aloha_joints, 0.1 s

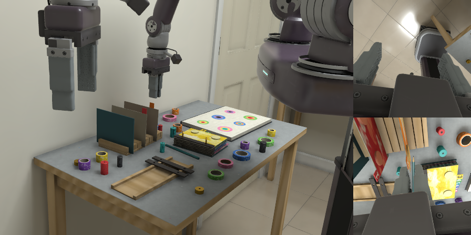R joints 26 52 14 93 2 22 -1, 437 -368 172, 0 1 -100, -45 -89 -1, 11. L joints 20 37 -5 101 0 47 -20, 466 339 361, 0 0 -100, 0 -100 0, 94. Torso joints 879. Base. Camera 284 873 515, 6 -95 -32, -99 -8 6
[0.356, 0.651, -0.092, 1.766, 0.001, 0.818, -0.357, 1.00, 0.452, 0.903, 0.240, 1.618, 0.036, 0.384, -0.017, 0.12, 0.879, 0.000, 0.000, 0.000]

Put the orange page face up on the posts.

[0.357, 0.649, -0.092, 1.767, 0.001, 0.817, -0.357, 1.00, 0.450, 1.009, 0.180, 1.455, 0.067, 0.493, -0.043, 0.12, 0.879, 0.000, 0.000, 0.000]
